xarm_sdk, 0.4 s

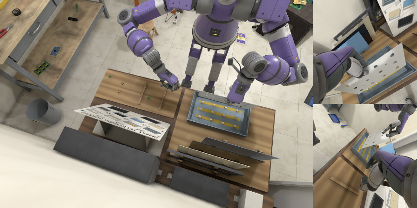R 402 -157 967, 31 0 -95, 3 100 1, 17, tips 17 24 106, 17 69 107, 7 44 74, -10 41 66. L 406 145 1043, -19 0 -98, -98 5 19, 0, tips 15 -41 124, 23 -53 125, 6 -52 125, -10 -42 56. Camera 836 -28 1853, -34 -18 -92, -31 95 -7
right.set_servo_cartesian([401.5, -156.5, 966.5, 179.4, 18.0, 178.1])
right.set_gripper_position(151)
right.move_thumb(16.7, 24.3, 106.0)
right.move_index(17.0, 69.0, 107.3)
right.move_middle(6.6, 43.8, 73.7)
right.move_ring(-9.9, 40.5, 66.0)
left.set_servo_cartesian([406.4, 144.6, 1042.5, 169.3, -0.8, -93.1])
left.set_gripper_position(0)
left.move_thumb(15.0, -41.2, 123.8)
left.move_index(22.9, -52.8, 125.3)
left.move_middle(6.4, -52.2, 124.6)
left.move_ring(-10.1, -42.2, 56.1)

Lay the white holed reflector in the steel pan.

right.set_gripper_position(153)
right.move_thumb(16.5, 24.9, 106.0)
right.move_index(16.7, 69.0, 107.3)
right.move_middle(6.6, 43.6, 73.1)
right.move_ring(-9.9, 40.7, 65.5)
left.set_servo_cartesian([395.4, 143.9, 1027.8, 169.3, -0.4, -92.6])
left.move_thumb(16.2, -56.2, 117.8)
left.move_index(21.5, -45.4, 122.5)
left.move_middle(5.5, -45.9, 121.5)
left.move_ring(-10.0, -41.8, 56.8)
